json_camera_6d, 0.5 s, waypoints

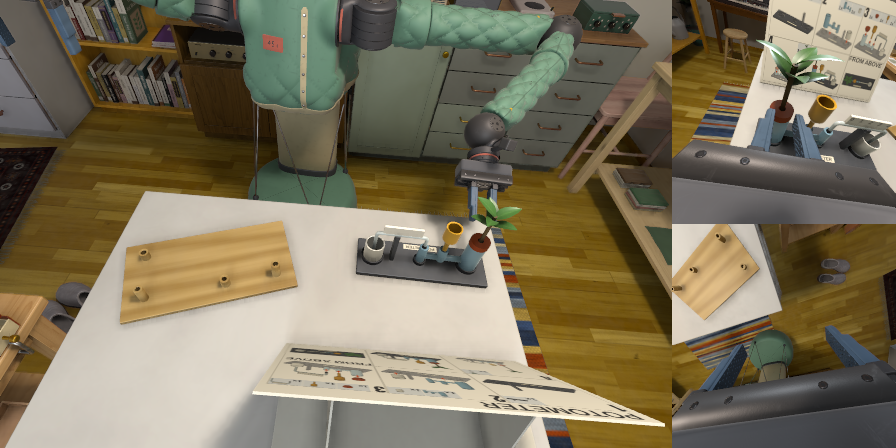R -504 -310 616, -6 63 77, -99 -14 4, 110. L 314 -17 783, -15 94 -30, -99 -14 4, 26. Camera 713, 6 -63 -77
{"right": {"position": [-0.504, -0.310, 0.616], "rotation": [-0.138, 0.761, -0.634, -0.989, -0.142, 0.045], "gripper": 0.110}, "left": {"position": [0.314, -0.017, 0.783], "rotation": [0.005, -0.298, -0.954, -0.989, -0.140, 0.039], "gripper": 0.026}}

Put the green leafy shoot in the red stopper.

{"right": {"position": [-0.505, -0.309, 0.617], "rotation": [-0.138, 0.761, -0.634, -0.989, -0.142, 0.045], "gripper": 0.110}, "left": {"position": [0.318, -0.050, 0.809], "rotation": [0.010, -0.301, -0.954, -0.989, -0.143, 0.035], "gripper": 0.066}}
